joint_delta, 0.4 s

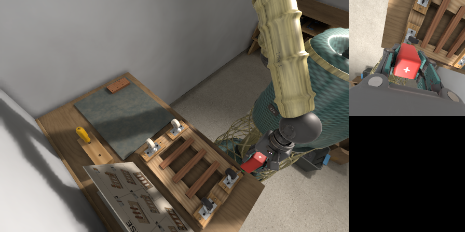R joints 140 4 64 123 -51 -51 65, 429 175 1095, 2 2 -100, 48 -88 -1, 43. Torso joints 666. Base. Camera 821 259 1652, -25 -52 -81, -94 33 8

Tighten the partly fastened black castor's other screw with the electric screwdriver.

R511524531480530449478459 B500500500
